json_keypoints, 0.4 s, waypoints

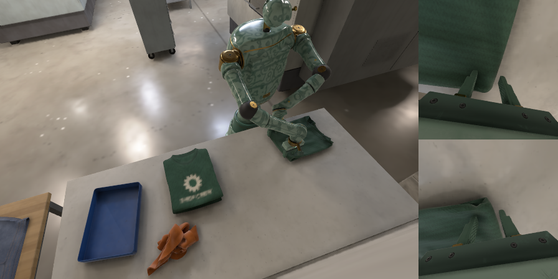R 524 -118 835, 0 1 -100, -18 -98 -1, 46. L 350 -91 835, 0 0 -100, -17 -99 0, 46. Base. Camera 880 -790 1853, -55 25 -79, 50 86 -7
{"right": {"points": [523.4, -118.8, 955.2, 529.5, -85.3, 835.4, 517.7, -150.6, 835.0]}, "left": {"points": [349.8, -90.1, 955.3, 344.2, -123.2, 835.5, 355.6, -57.9, 835.2]}, "base": [0.0, 0.0, 0.000]}

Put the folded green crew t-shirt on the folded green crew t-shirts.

{"right": {"points": [523.3, -118.5, 940.1, 529.4, -85.0, 820.4, 517.9, -150.3, 819.9]}, "left": {"points": [349.3, -90.6, 940.0, 343.8, -123.9, 820.2, 355.0, -58.5, 819.8]}}
